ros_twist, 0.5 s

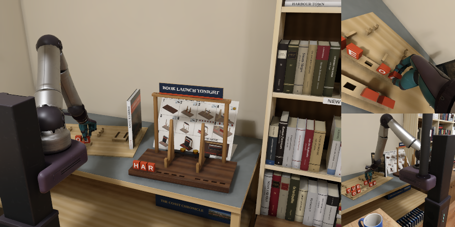R 533 208 57, 1 -1 -100, 97 24 1, 14, tips 15 31 125, 24 60 126, 7 60 125, -10 40 66, -21 39 59. Base. Camera -788 -826 802, 86 35 -36, 38 -93 -1

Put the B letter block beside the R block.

twist: {linear: {x: -0.003, y: -0.002, z: 0.043}, angular: {x: 0.00, y: 0.00, z: 0.00}}
gripper: {position: 0.000}
thumb: {thumb_x: 0.004, thumb_y: 0.035, thumb_z: -0.014}
index: {index_x: -0.003, index_y: -0.014, index_z: -0.006}
middle: {middle_x: -0.002, middle_y: -0.011, middle_z: -0.007}
ring: {ring_x: 0.000, ring_y: 0.000, ring_z: -0.005}
little: {little_x: 0.003, little_y: 0.000, little_z: -0.007}
cmd_vel: {linear: {x: 0.000, y: 0.000}, angular: {z: 0.000}}
